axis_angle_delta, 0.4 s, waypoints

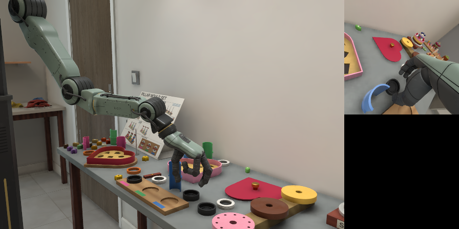R 240 -696 868, 0 1 -100, 38 -93 -1, 62, tips 19 16 148, 31 97 150, 8 97 150, -13 49 80. Base. Camera -554 -1303 1262, 75 64 -17, 65 -76 -1

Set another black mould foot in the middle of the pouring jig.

position: 0.5 -0.4 -1.3; rotation: -0.12 -0.14 -0.98 2.3; gripper: 6.2; thumb: 0.0 0.1 0.0; index: 0.0 0.0 0.0; middle: 0.0 0.0 0.0; ring: 0.0 0.0 0.0
